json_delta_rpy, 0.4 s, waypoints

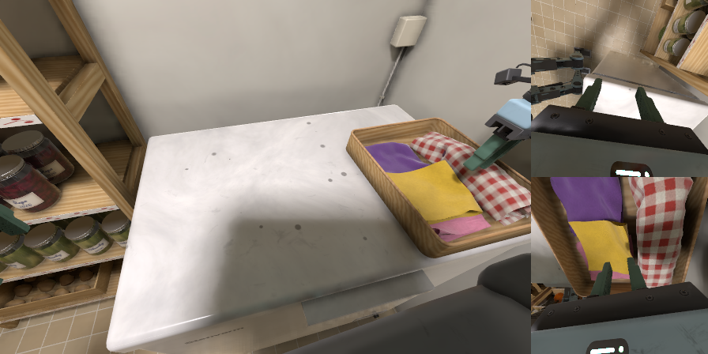R 394 -507 102, 0 17 -98, 4 -98 -17, 28. L 399 262 142, 0 0 -100, 100 -1 0, 60. Base. Camera 210 -21 397, 65 -18 -74, -26 -96 0

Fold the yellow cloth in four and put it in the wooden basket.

{"right": {"position": {"x": 0.7, "y": 3.0, "z": 12.6}, "rotation": {"roll": -1.5, "pitch": 0.1, "yaw": 0.0}}, "left": {"position": {"x": -0.1, "y": 0.0, "z": 0.0}, "rotation": {"roll": 0.1, "pitch": 0.0, "yaw": 0.0}}, "base": {"forward": 0.0, "left": -0.2, "turn_left": 0.0}}
